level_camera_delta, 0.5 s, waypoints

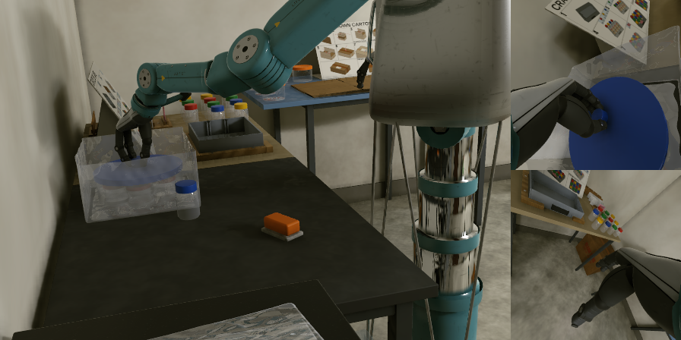R 362 320 1789, 0 100 0, -83 0 56, 96, tips 15 -12 123, 21 106 124, 4 106 125. L -298 369 1281, 0 100 0, 86 -1 -51, 18, tips 12 -29 124, 22 -62 126, 5 -63 125. Base. Camera 1262, -2 31 95, 100 6 0

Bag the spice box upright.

R500500500 L500508500500500500485t505464484i498520492m500519491
